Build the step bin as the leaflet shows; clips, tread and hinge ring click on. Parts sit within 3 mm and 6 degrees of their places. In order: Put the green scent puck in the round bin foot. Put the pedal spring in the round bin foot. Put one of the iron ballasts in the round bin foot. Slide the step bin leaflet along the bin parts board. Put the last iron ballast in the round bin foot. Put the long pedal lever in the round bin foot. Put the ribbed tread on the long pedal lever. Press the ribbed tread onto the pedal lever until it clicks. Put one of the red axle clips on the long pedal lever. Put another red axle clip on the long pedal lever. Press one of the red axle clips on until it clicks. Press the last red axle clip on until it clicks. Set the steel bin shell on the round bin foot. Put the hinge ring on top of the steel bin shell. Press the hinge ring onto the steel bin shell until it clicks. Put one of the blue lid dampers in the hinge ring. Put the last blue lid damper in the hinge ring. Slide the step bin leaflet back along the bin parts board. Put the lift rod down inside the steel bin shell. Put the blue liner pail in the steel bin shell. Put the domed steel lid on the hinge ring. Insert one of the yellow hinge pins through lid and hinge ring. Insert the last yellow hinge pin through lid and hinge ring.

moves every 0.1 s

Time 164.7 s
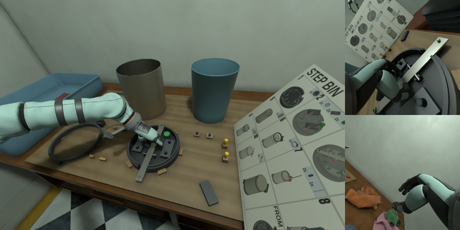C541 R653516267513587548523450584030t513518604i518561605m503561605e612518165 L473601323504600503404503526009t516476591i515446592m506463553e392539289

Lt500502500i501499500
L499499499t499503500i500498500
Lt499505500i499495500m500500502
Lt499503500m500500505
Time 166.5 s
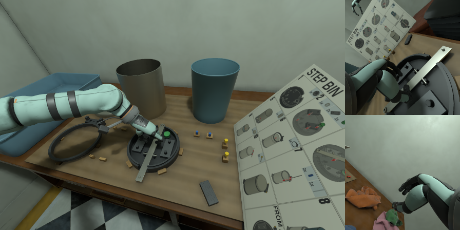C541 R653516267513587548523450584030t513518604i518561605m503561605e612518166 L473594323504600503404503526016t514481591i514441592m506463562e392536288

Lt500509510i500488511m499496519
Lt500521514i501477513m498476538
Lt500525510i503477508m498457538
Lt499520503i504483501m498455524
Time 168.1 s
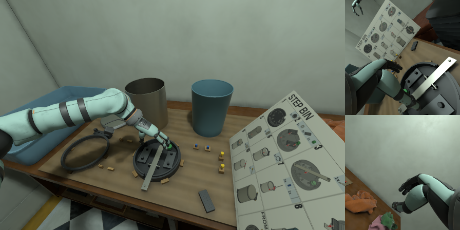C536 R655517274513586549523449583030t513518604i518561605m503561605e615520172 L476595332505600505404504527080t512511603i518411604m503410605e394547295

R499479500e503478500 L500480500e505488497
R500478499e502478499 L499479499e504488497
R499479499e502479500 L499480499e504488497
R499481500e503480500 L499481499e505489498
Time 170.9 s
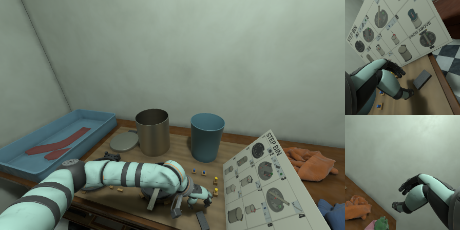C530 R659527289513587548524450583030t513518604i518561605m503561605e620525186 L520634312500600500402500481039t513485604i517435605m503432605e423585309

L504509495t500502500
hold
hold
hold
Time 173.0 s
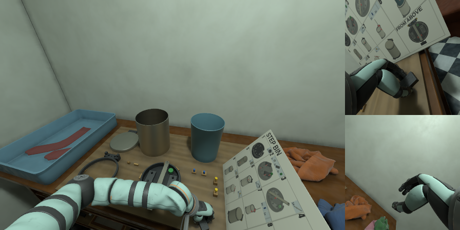C530 R659527289513587548524450583030t513518604i518561605m503561605e620525186 L523647306500600499403499475025t513482604i517443605m503443606e427596305

Lt500498500i500501500m500501500
Lt501491499i500504499m500503499
Lt501484496i500507498m500505498
Lt501483496i500509497
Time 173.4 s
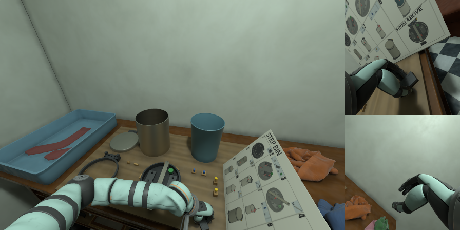C530 R659527289513587548524450583030t513518604i518561605m503561605e620525186 L523647306500600499403499475023t513480604i518444605m503444605e427596305

Lt501483496i500511497m500507498
Lt501484496
hold
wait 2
L499489500
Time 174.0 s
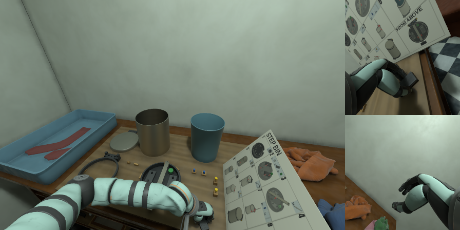C530 R659527289513587548524450583030t513518604i518561605m503561605e620525186 L523647306500600499403499475023t513480604i518444605m503444606e427596305

L498479500500499499500
L494475501500494499500
L488475504500488500500
L476482508500484500500
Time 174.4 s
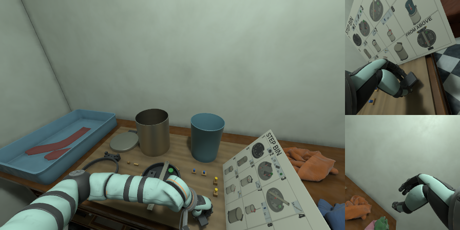C530 R659527289513587548524450583030t513518604i518561605m503561605e620525186 L521638307500600499406500465023t513480604i518444605m503444606e424592306

L466489511500482499500
L463492512499482499500
L462493514499482500500
L461494514500482500500
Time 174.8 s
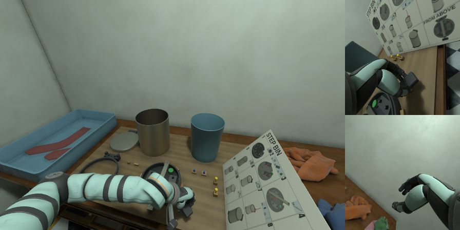C530 R659527289513587548524450583030t513518604i518561605m503561605e621525186 L505634313502600499419501441023t513480604i518444605m503444606e411590303

L461494512500482500500
L461493510499482500500
L460494507499482500500
L460495503500481500500
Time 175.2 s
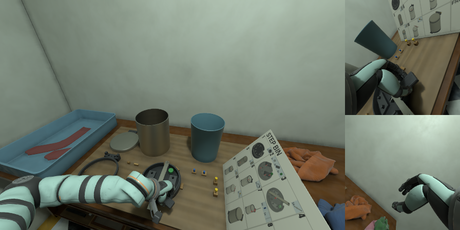C530 R659527289513587548524450583030t513518604i518561605m503561605e621525186 L488632318503600498439500421023t513480604i518444605m503444606e398585296

L461498501500481500500
L468504501500483500500
L477511500500485500500
L487516500500487500500
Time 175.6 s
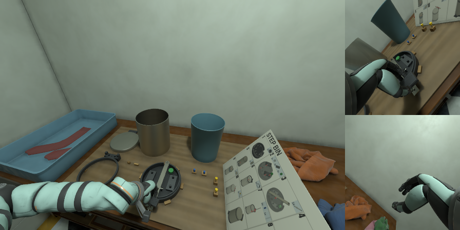C530 R659527289513587548524450583030t513518604i518561605m503561605e621525186 L474634319504600499462500407023t513480604i518444605m503444606e389584289

L495517500500491500500
L499510499500495500500
hold
hold
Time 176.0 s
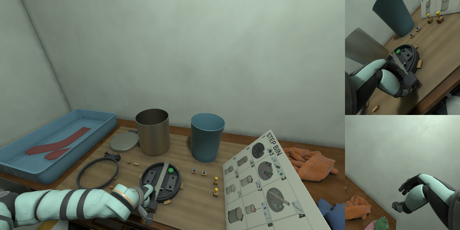C530 R659527289513587548524450583030t513518604i518561605m503561605e621525186 L473639319504600499471500404023t513480604i518444605m503444606e390588288

hold
L500502500
L501505500501499500500
L501506500
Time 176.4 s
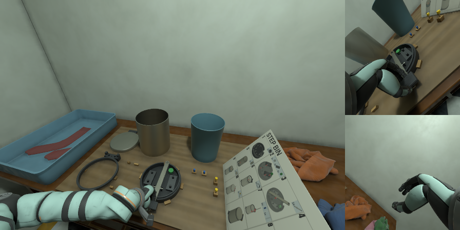C530 R659527289513587548524450583030t513518604i518561605m503561605e621525186 L474641319504600500472501404023t513480604i518444605m503444606e391589287

L500505499
L499503499
hold
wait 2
Lt501491498i499505499m500504499
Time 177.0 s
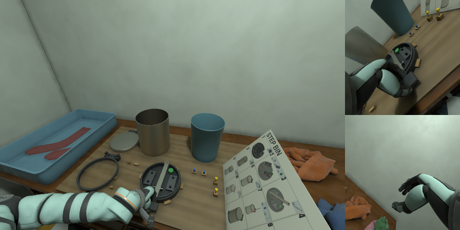C530 R659527289513587548524450583030t513518604i518561605m503561605e621525186 L474642319504600500472501404023t513480604i518444605m503444606e391591287

Lt500501500i500501500m500501500
Li500499500m500499500
Lt500502500i500499500m500498500
Lt500502500i500498500m500497500
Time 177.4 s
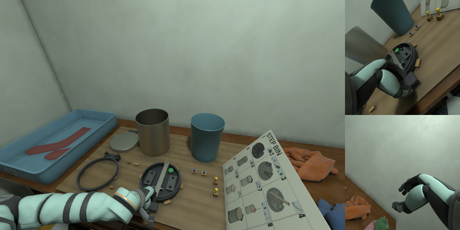C530 R659527289513587548524450583030t513518604i518561605m503561605e621525186 L474642319504600500472501404026t513482605i518443606m503443606e391591287

Lt500502500i500497500m500497500
Lt500505500i500493500m500493500
Lt500503500m500494499
hold
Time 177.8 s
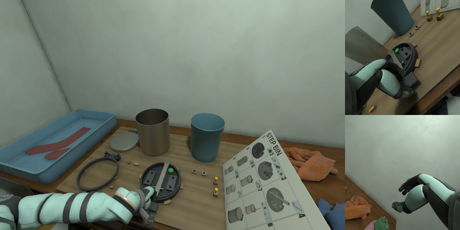C530 R659527289513587548524450583030t513518604i518561605m503561605e621525186 L474642319504600500472501404034t513485605i518438606m503438606e391591287

hold
hold
hold
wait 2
L499487499
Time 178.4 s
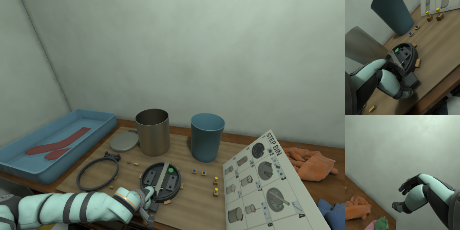C530 R659527289513587548524450583030t513518604i518561605m503561605e621525186 L474642319504600500472501404038t513486605i518435606m503435605e391591287

L499476499
L500475500
L499479500
L499487499
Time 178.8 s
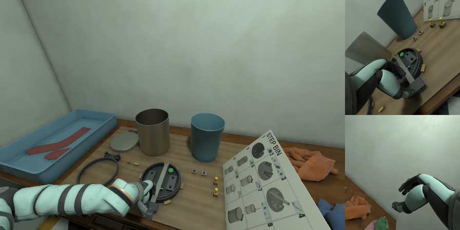C530 R659527289513587548524450583030t513518604i518561605m503561605e621525186 L474633319504600500472501404038t513486605i518435606m503435605e390586289

hold
L499498499
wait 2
Lt513495500i500492500m500496501
Lt535477494i502473495m500483502
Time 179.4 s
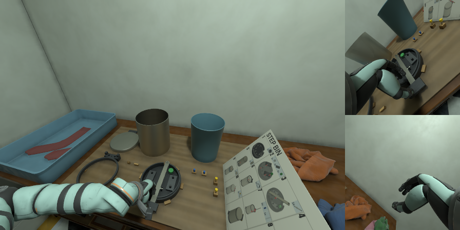C530 R659527289513587548524450583030t513518604i518561605m503561605e621525186 L474632319504600500472501404038t515485605i518434606m503434605e390585290

Lt544458481i503455485m500463498
Lt532445467i504457480m501450487
Lt506446462i503473484m501458483
Lt490462472i501488491m501475485
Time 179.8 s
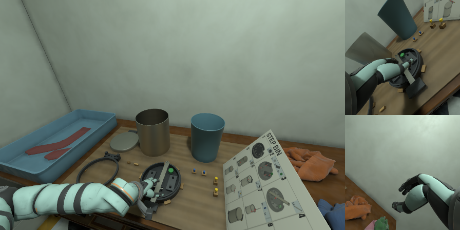C530 R659527289513587548524450583030t513518604i518561605m503561605e621525186 L474632319504600500472501404034t561433577i522387589m504386598e390585289

Lt487479484i501494494m500489492
Lt494495497i497506505m499500500
Lt496510507i492531520m499536515
Lt491524512i493558522m500575503
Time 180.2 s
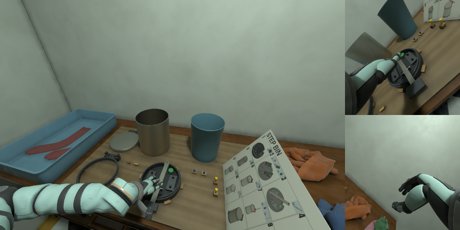C530 R659527289513587548524450583030t513518604i518561605m503561605e621525186 L474632319504600500472501404015t549416565i519393594m503383596e390585290

Lt481535508i496563512m502580472
Lt473538498i499549501m502553461
Lt479529495m502518468
Lt488516496
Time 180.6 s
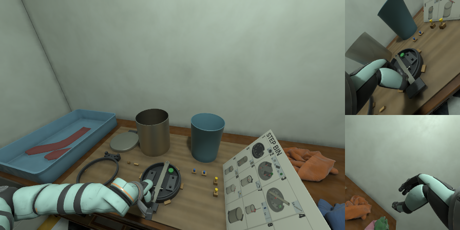C530 R659527289513587548524450583030t513518604i518561605m503561605e621525186 L474632319504600500472501404000t525455571i514456606m505463568e390585290

Lm500501495
Lt498502499 B500501500
Lt499502499i500502499 B502507500
Lm500500499 B505519500
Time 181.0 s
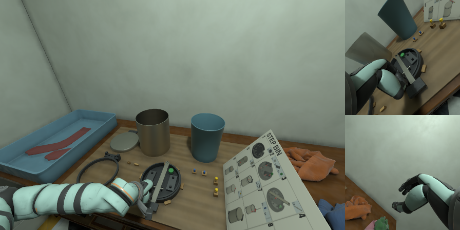C530 R659527289513587548524450583030t513518604i518561605m503561605e620525187 L473631319504600500472501404000t520462568i514458605m505464563e389585290

L497500501t498501499 B508532500
R491495504500500499500 Li500501500 B511544500
R491495503 Li500500501 B513552500
B514556500
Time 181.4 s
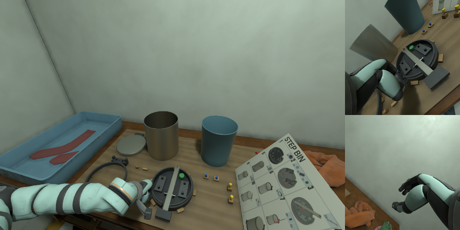C530 R658527290514587548524450583030t513518604i518561605m503561605e620525187 L473632320504600500472501404000t518463567i514460605m505464563e389585290

B514557500
B513555500
B512548500
B510538501
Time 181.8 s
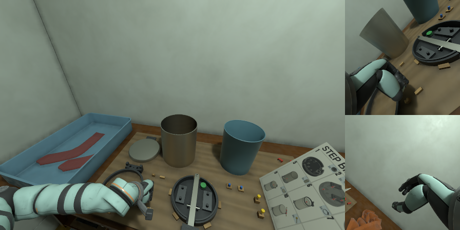C530 R660527289514587548524450583030t513518604i518561605m503561605e622525185 L474632319504600500472501404000t518463567i515461604m505464563e392585289

B507527501
B503514500
hold
hold
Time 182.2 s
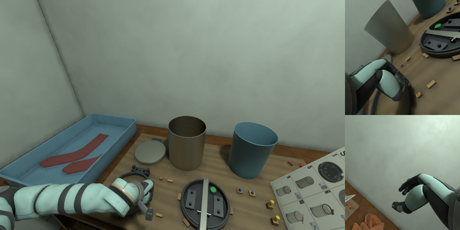C530 R660527289514587548524450583030t513518604i518561605m503561605e622525185 L475632318504600500471501404000t518463567i515461604m505464563e392585289

hold
hold
hold
hold
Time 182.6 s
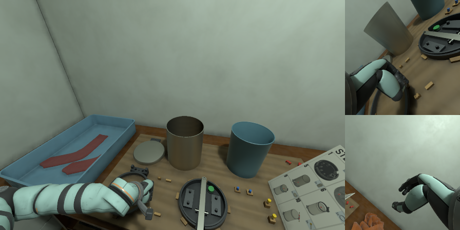C530 R659527289513587548524450583030t513518604i518561605m503561605e620525187 L473632319504600500472501404000t518463567i515461604m505464563e390585290

hold
hold
hold
R497499500 L502499498
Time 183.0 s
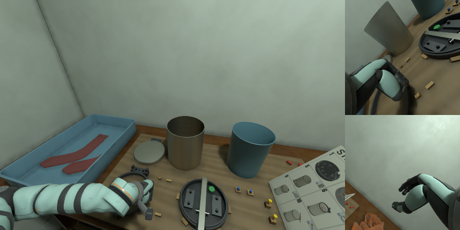C530 R660527289514587548524450583030t513518604i518561605m503561605e621525186 L474632319504600500472501404000t518463567i515461604m505464563e390585290

R481502506498498500500t500504500i500496500m500495500 L513500491
R464506513495497500500 L526501484
R456512516495497500500t500504500i500496500 L535501479500500501500
R453517517496497501500t500503500i500496500m500495500 L539502476
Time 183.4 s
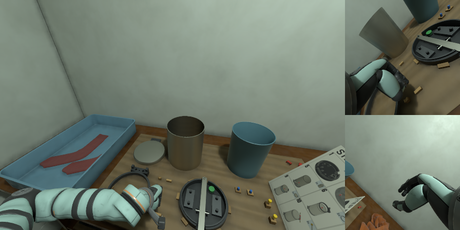C530 R647531294512589544521455587023t513522604i518557605m503556605e621525187 L484632313503600500472501404000t518463567i515461604m505464562e401594293

R452519516496497501500t500503500i500496500m500495500 L541502475500500501500
R452520516496497501500t500503500i500496500 L540501475e551526506
R451520517496497501500t500503500i500496500m500495500 L540501475500500501500e551523502
R451519517496497501500t500503500i500496500m500495500 L539502476e551522496
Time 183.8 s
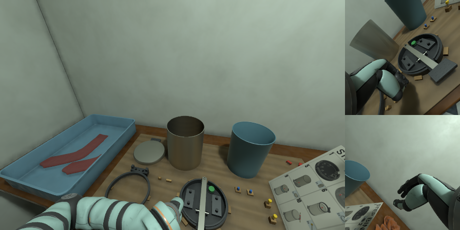C530 R625541302510592538518461590015t513525604i518552605m503551605e624527193 L502634302501600500472500404000t518463567i515461604m505464562e424607296

R452519517496497501500t500503500i500495500m500495500 L537502478e546519492
R451520517496496501500t500504500i500495500m500495500 L532503480501500501500e540515490
R450519518496496501500t500504500i500495500m500495500 L521506486
R451519517496497500500t500504500i500495500m500495500 L511509491
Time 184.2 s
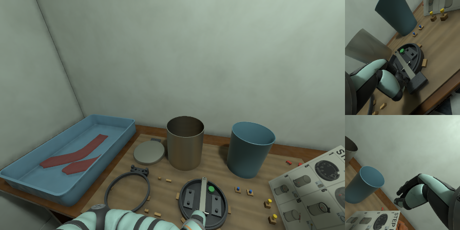C530 R604550310507594533514467593005t513529604i518547605m503545605e629537210 L516636294500600501472500404000t518463567i515461604m505464562e441614292

R451521517496497500500t500504500i500495500 L504506496
R451521517496497501500t500504500i500496500
R452522517496497501500t500504500
R454524516496497500500t500504500
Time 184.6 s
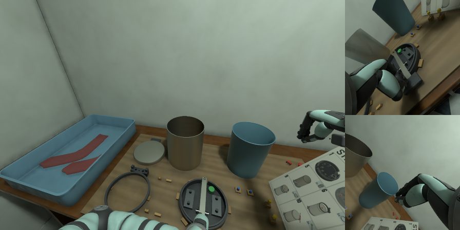C530 R583561318505596527510473596000t513533604i518543606m503542605e628544231 L518638293500600500472500404000t518463567i515461604m505464562e442614291

R454525516496497500500t500502500i500498499
R455526516495497501500t500505498i499495498m501498499
R456528515495497501500t501509497i499493498m501497499
R457530515496497500500t500504499i500497499m500499500
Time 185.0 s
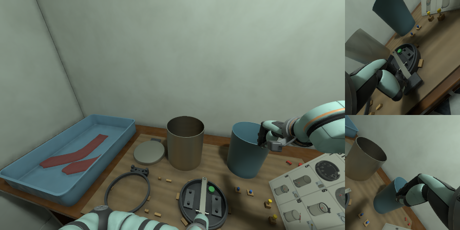C530 R564573325504598519506480598000t513535604i517542605m504541605e620550251 L518638293500600500472500404000t518463567i515461604m505464562e442614291

R459532514496497500500
R461535513496497501500i500497499
R465538512496497501500
R469541511496496501500t501504499i500499500
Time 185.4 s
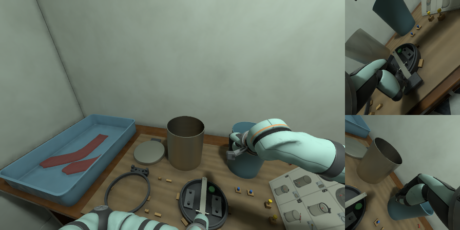C530 R547590332503599513502487599000t512534605i518541605m503541605e609559264 L518638293500600500472500404000t518463567i515461604m505464562e442614291

R474545509496497501500
R478548507496497501500t501503499
R481550506496497501500
R483550506497497501500i499497499
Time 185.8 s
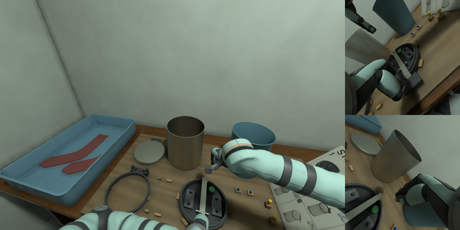C530 R537609335501600506498494600000t513534605i518542606m503541605e600572270 L518638293500600500472500404000t518463567i515461604m505464562e442614291

R485548506497497501500t500503499
R488545505497498500500e484522502
R493536503498498500500e489516501
R497526501498498501500t501504499
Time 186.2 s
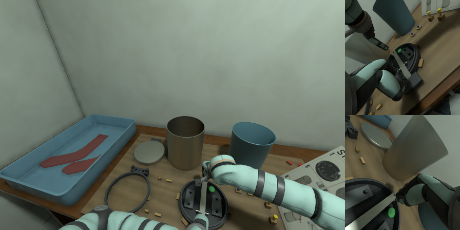C530 R531631338501600501493499600000t512534604i518542605m503541605e593582271 L518638293500600500472500404000t518463567i515461604m505464562e442614291

R499513499
hold
Rt501503499
hold
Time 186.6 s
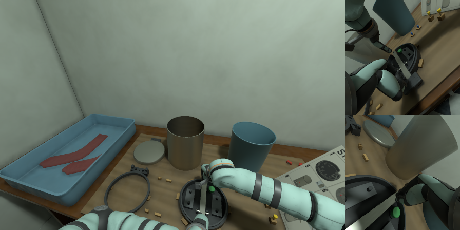C530 R531635338500600500492500600000t512534604i518542605m503541605e593584270 L518638293500600500472500404000t518463567i515461604m505464562e442614291

Ri500498499
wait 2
R500499500
hold
R500498499
Rt500503499
hold
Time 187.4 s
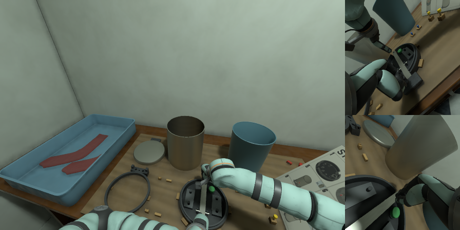C530 R531635338500600500492500600000t512533605i518540605m503541605e593584270 L518638293500600500472500404000t518463567i515461604m505464562e442614291

hold
R500507499
R499514499
R499515500
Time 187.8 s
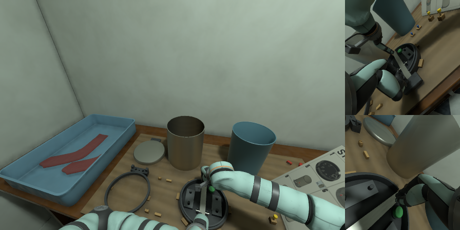C530 R531639338500600500493500600000t512533605i518540605m503541605e592586270 L518638293500600500472500404000t518463567i515461604m505464562e442614291

R499514499500500499500t501503498
R500511499
R500508499t501504498
hold
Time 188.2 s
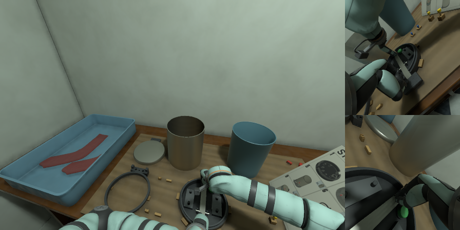C530 R531644338501600500492500600000t512533604i518540605m503540605e590588269 L518638293500600500472500404000t518463567i515461604m505464562e442614291

Rt501508498i500498499m500499499
Rt503518493i499491495m501495497
Rt504526488i498485492m501492496
Rm501493496
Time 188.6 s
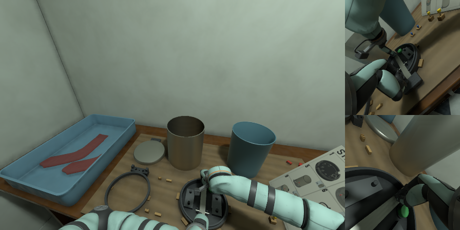C530 R531644338501600500492500600000t511536603i519537604m504540604e590589269 L518638293500600500472500404000t518463567i515461604m505464562e442614291

Ri497488493 L499503500
Rt505522489 L499507501500501500500
Ri498487493 L499508501
L499508501
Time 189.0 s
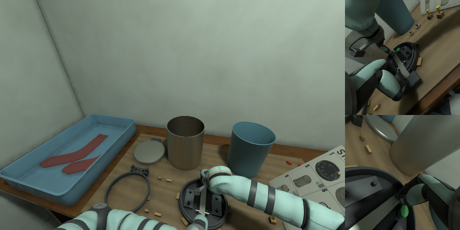C530 R531644338501600500493500600000t512539603i518538604m506540604e590589269 L518641293500600501471501404000t518463567i515462604m505464562e441613292

L499508500
L499511500i500498501
L499514500i499495502
L499517500
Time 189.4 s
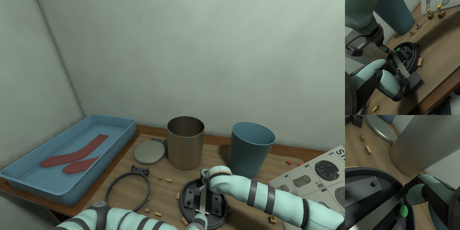C530 R531643339501600500493500600000t512539603i518538604m506540604e591589270 L518642295501600501471502404000t518464568i516465603m505464562e441613294

L499517498i498492503
L499516497498500502500i498490504
Li498489504
Li498488504
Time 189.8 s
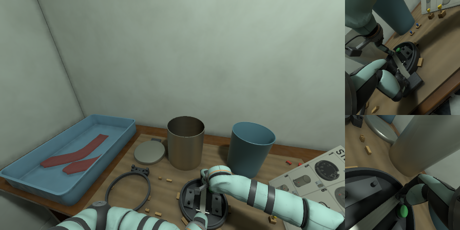C530 R531643339501600500493500600000t512539603i518538604m506540604e591589270 L519642296501600500471501404000t518464568i516467602m505464562e441612294

Li497486505
L498516496i497485505
L498515496i497484505e499499500
L499508496i497483505
L499499495
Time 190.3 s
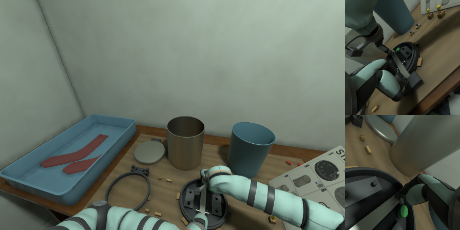C530 R531644339501600500493500600000t512539603i518538604m506540604e591589270 L518641295501600500471500404000t518463568i515463603m505464562e441612294

L499492495
L500488496i497486503
L500490498i499498501
L499495498i501505499
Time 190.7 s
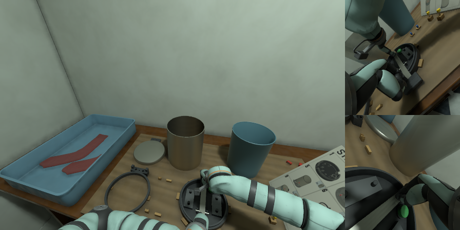C530 R531644338501600500493500600000t512539603i518538604m506540604e590589269 L518638293500600500471500404000t518463567i513453606m505464562e442614291

Li501507498
hold
R500499499
R500490499
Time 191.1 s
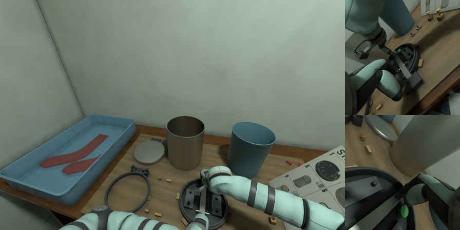C530 R531643338501600500493500600000t512539603i518538604m506541605e590589269 L518638293500600500471500404000t518463567i514459605m505464562e442614291

R499480499
R499476499
R500479499 L499496499
R500487499t503514493i499491496m497494497 L496484501500502500500e499496505
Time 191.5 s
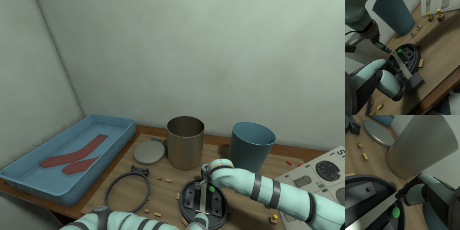C530 R531635338501600500493500600000t512539603i518538604m506541605e592585270 L518637293500600500471500404000t518463567i514459605m505464562e442614291

Rt501506497i500497499m497498499 L491471504500504500500e495493508
Rt501498500i502502501m497500500 L478466512500506500500
Rt502498500m499500500 L466467519500508500500
L460470522500509500500
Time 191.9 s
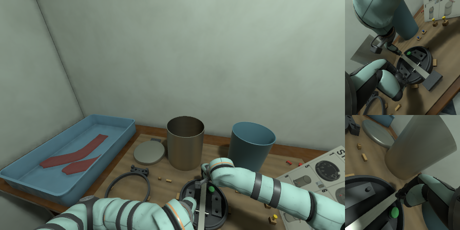C530 R531634338500600500493500600000t510537603i519541605m502542606e592584270 L506623299500600500461500408000t518463567i514459605m505464562e433609296

L459470522500508500500
Rm501500500 L460470522500508501500
L460471523501508501500
L461471523501507500500e454478490
